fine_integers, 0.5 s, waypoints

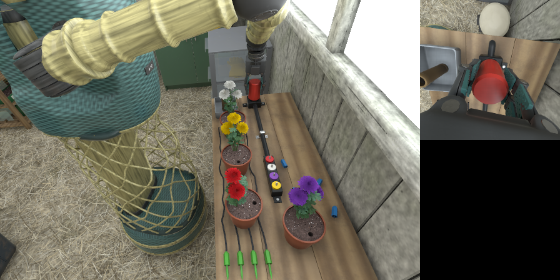R 539 243 89, 0 1 -100, 100 7 0, 50. Camera 610 -649 657, -23 67 -70, 97 24 -9
53884,24321,8870,-21357,-22962,-186,5006

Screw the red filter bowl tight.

53897,24319,8833,-29970,-9260,25,4046
